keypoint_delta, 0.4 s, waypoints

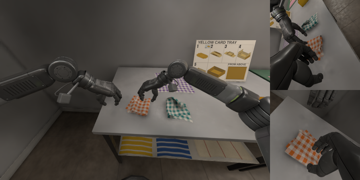R 67 374 345, -1 100 0, -97 -1 24, 39, tips 14 20 125, 21 74 125, 4 74 125, -12 75 121, -27 77 109. L -121 332 283, -2 99 13, -99 0 -12, 37, tips 15 -20 124, 21 -73 125, 4 -73 125, -13 -74 122, -28 -76 109. Base. Head 3 32. Camera 1273, -1 66 75, 100 1 0

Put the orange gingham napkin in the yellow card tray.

R495543489495501500504501499t501500500i500499500m500500500r500500500l500500500 L500500500495500500504500501t500500500i500500500m500500500r500500500l500500500 B500500500
